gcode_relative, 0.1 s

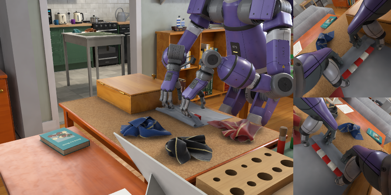R 383 -31 828, -31 -1 -95, 91 28 -30, 58, tips 15 11 124, 21 83 125, 4 83 125, -13 83 122. L 384 93 829, -31 -1 -95, -92 27 29, 57, tips 15 -11 124, 21 -83 125, 4 -83 125, -13 -83 122. Base. Camera 1189 924 1239, -54 -79 -30, -83 56 -1

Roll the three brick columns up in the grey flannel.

T1 G91 G1 X0.0 Y0.0 Z0.0 A0.0 B0.0 C0.0 S57.4
T2 G91 G1 X0.0 Y0.0 Z0.0 A0.0 B0.0 C0.0 S57.1
